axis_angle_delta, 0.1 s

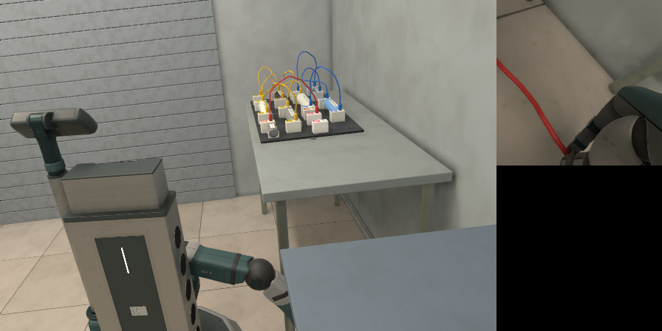R -32 -643 72, -11 1 -99, -1 -100 -1, 0, tips 15 40 125, 16 57 127, 6 44 66. Base. Camera -983 -433 1371, 92 9 -39, 5 -99 -10

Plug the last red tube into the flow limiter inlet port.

position: 0.1 0.0 0.7; rotation: 0.04 0.85 -0.53 0.1; thumb: 0.0 0.8 -0.3; index: 0.2 -1.3 -0.4; middle: 0.0 0.0 -0.1
base: 0.0 0.0 0.0
